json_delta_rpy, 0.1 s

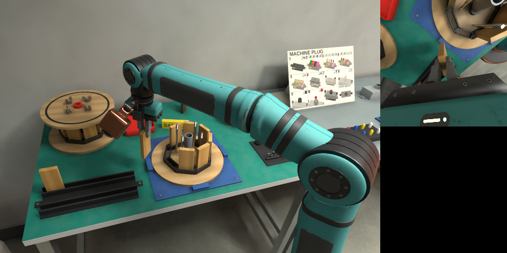R 673 140 169, 0 1 -100, -85 -53 0, 13. Camera 38 474 728, 61 -51 -60, -61 -79 5

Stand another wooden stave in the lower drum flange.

{"arm": {"position": {"x": -1.1, "y": -20.8, "z": -0.3}, "rotation": {"roll": 0.0, "pitch": 0.1, "yaw": 3.7}, "grip": 0.00}}
